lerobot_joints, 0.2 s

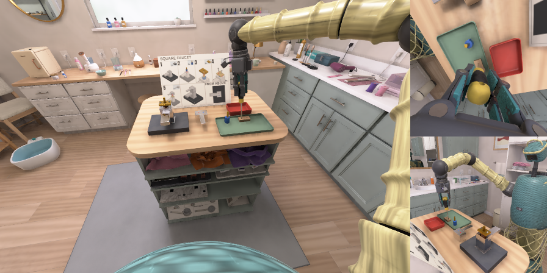R joints 132 28 50 83 126 91 -22, 801 -227 164, -12 -13 -98, 87 -50 -4, 31. Torso joints 503. Base. Camera 132 -35 463, 76 -2 -65, -4 -100 -2
{"j1.pos": 132.0, "j2.pos": 27.9, "j3.pos": 49.7, "j4.pos": 82.8, "j5.pos": 126.1, "j6.pos": 91.2, "j7.pos": -22.0, "grip.pos": 27, "t1.pos": 503.3, "forward.pos": 0.0, "left.pos": 0.0, "turn_left.pos": 0.0}

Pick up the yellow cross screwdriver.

{"j1.pos": 133.6, "j2.pos": 32.6, "j3.pos": 50.6, "j4.pos": 87.0, "j5.pos": 125.5, "j6.pos": 86.6, "j7.pos": -21.4, "grip.pos": 0, "t1.pos": 503.2, "forward.pos": 0.0, "left.pos": 0.0, "turn_left.pos": 0.0}
